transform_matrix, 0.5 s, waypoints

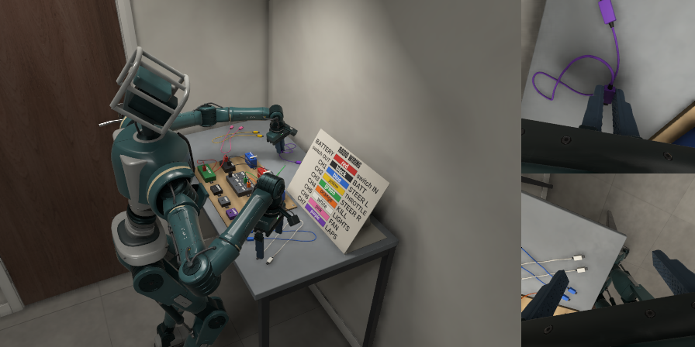R 260 -417 205, -1 1 -100, -81 -58 0, 110. L 654 257 49, 17 9 -98, -94 -29 -19, 13. Base. Camera -169 -1259 1109, 35 74 -57, 90 -43 -1
right matrix: 0.584 -0.812 -0.006 0.260 -0.812 -0.584 0.006 -0.417 -0.008 0.001 -1.000 0.205; gripper: 0.110
left matrix: 0.299 -0.938 0.174 0.654 -0.954 -0.288 0.089 0.257 -0.034 -0.192 -0.981 0.049; gripper: 0.013
base: 0.000 0.000 0.000

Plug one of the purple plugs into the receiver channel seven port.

left matrix: -0.380 -0.907 0.182 0.655 -0.898 0.409 0.164 0.259 -0.223 -0.101 -0.969 0.036; gripper: 0.000
